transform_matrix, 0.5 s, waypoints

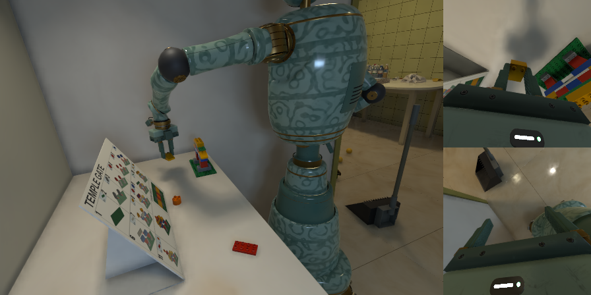R 26 -335 732, -34 -30 -89, -62 78 -3, 110. L 421 458 878, 1 1 -100, -7 -100 -1, 30. Base. Camera -381 920 1240, 66 -65 -37, -72 -69 -8
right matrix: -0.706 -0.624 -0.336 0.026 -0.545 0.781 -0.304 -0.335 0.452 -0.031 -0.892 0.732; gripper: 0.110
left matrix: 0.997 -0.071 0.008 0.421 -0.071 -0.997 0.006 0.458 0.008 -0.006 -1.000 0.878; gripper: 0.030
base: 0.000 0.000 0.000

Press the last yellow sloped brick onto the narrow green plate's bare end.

right matrix: -0.706 -0.624 -0.336 0.026 -0.546 0.781 -0.303 -0.335 0.451 -0.031 -0.892 0.732
left matrix: 0.887 -0.461 0.022 0.353 -0.461 -0.887 0.014 0.328 0.013 -0.022 -1.000 0.945; gripper: 0.021
